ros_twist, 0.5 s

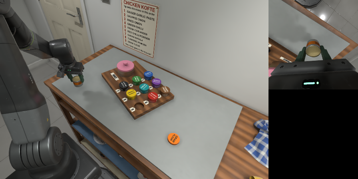R 386 284 115, 14 10 -99, -57 82 1, 48. Base. Camera 81 -370 701, 55 44 -71, 63 -78 0

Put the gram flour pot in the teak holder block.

twist: {linear: {x: 0.075, y: -0.220, z: 0.015}, angular: {x: 0.00, y: 0.00, z: -0.25}}
gripper: {position: 0.037}
cmd_vel: {linear: {x: 0.000, y: 0.000}, angular: {z: 0.000}}
